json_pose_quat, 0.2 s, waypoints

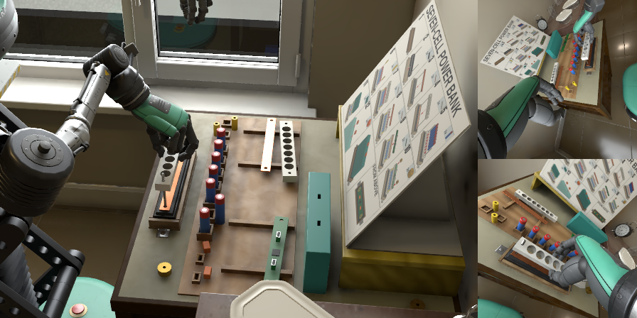R 387 30 898, 0 1 -100, 100 0 0, 23, tips 15 27 124, 24 65 126, 6 65 125, -10 43 56, -22 42 51. L 373 360 1022, 0 0 -100, -62 78 0, 13, tips 15 -33 124, 24 -61 126, 6 -61 125, -10 -41 66, -22 -39 59. Base. Camera 626 -1024 1714, -8 79 -61, 99 11 0
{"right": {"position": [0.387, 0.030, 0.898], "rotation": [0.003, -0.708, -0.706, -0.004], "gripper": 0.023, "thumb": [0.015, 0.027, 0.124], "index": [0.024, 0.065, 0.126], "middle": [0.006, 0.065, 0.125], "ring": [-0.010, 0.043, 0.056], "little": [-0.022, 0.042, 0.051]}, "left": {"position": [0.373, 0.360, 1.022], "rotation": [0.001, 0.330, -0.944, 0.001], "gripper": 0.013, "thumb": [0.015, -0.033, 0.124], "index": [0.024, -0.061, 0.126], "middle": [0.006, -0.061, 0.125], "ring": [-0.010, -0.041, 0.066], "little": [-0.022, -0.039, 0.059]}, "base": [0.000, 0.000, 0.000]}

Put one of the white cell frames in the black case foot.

{"right": {"position": [0.387, 0.030, 0.870], "rotation": [-0.001, -0.708, -0.707, -0.004], "gripper": 0.008, "thumb": [0.016, 0.042, 0.121], "index": [0.023, 0.057, 0.124], "middle": [0.006, 0.058, 0.122], "ring": [-0.010, 0.044, 0.055], "little": [-0.021, 0.042, 0.051]}, "left": {"position": [0.373, 0.360, 1.023], "little": [-0.021, -0.039, 0.059]}}
